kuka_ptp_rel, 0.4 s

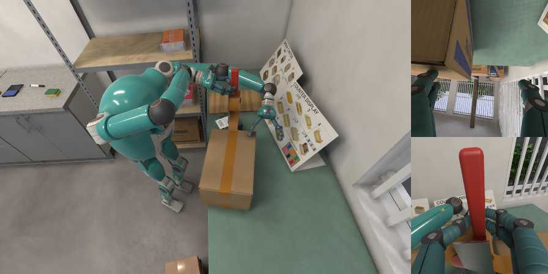R joints 125 16 -76 103 -142 95 10, 454 197 404, 94 24 -26, 25 -97 2, 16, tips 0 -18 145, 12 14 146, -12 15 146. L joints 76 52 -54 58 -49 62 24, 646 146 202, 22 -83 -51, 96 28 -4, 126, tips 0 75 146, 12 -75 146, -12 -74 147. Torso joints 476. Base. Camera 738 -532 1015, -34 53 -78, 89 45 -9

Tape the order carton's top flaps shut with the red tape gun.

R: PTP_REL {A1 5.06, A2 -13.66, A3 -7.04, A4 -13.37, A5 2.63, A6 -0.08, A7 -9.27}
R: GRIP(0.9)
L: PTP_REL {A1 -0.02, A2 -0.23, A3 -0.07, A4 -0.34, A5 0.00, A6 0.08, A7 -0.13}
